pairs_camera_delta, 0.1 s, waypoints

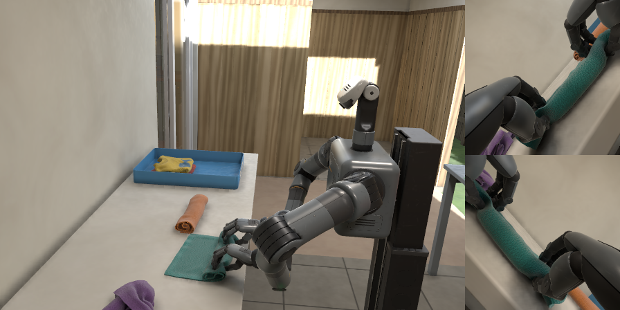R -9 332 1540, -65 68 35, -76 -56 -31, 19, tips 17 31 123, 25 65 125, 6 67 125, -14 64 121. L -37 382 1379, -64 69 33, 66 72 -20, 6, tips 19 -42 120, 25 -65 125, 6 -65 124, -14 -61 121. Base. Camera 1605, 3 -95 -30

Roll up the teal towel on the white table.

R: position x=-2 y=+2 z=+2 rotation rx=-0.1 ry=+0.2 rz=-0.3 grip=-19 thumb thumb_x=+2 thumb_y=+21 thumb_z=-8 index index_x=-1 index_y=-15 index_z=-5 middle middle_x=+0 middle_y=-8 middle_z=-3 ring ring_x=+0 ring_y=-4 ring_z=+0 | L: position x=-1 y=+1 z=+0 rotation rx=+0.1 ry=+0.2 rz=-0.4 grip=-6 thumb thumb_x=+1 thumb_y=-12 thumb_z=-4 index index_x=-1 index_y=+14 index_z=-5 middle middle_x=+0 middle_y=+7 middle_z=-2 ring ring_x=+0 ring_y=+1 ring_z=+0 | base forward=+0 left=+0 turn_left=+0.0
